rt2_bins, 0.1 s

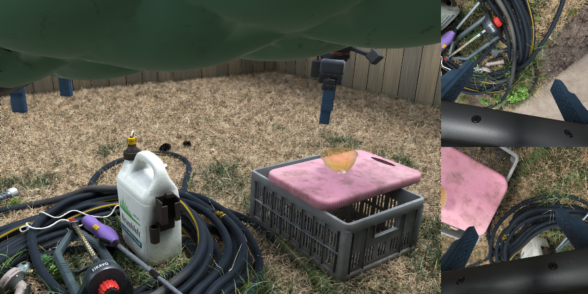R 431 -483 429, 4 0 -100, 6 100 0, 110. L 880 -109 515, 0 0 -100, 0 100 0, 110. Camera 442 470 661, 23 -92 -33, -97 -24 1

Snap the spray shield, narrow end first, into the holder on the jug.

0 124 114 124 130 115 111 0 128 128 128 128 128 128 0
